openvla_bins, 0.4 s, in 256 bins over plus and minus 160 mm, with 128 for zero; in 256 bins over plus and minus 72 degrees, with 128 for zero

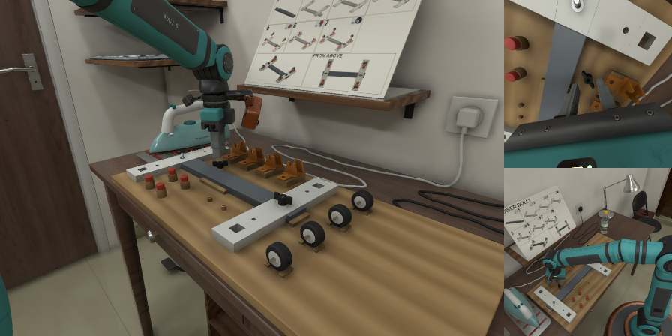R -88 -46 792, 3 93 38, 20 -38 90, 33. Camera 1084, -2 -92 -38

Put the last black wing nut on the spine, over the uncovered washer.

128 129 128 128 128 128 76
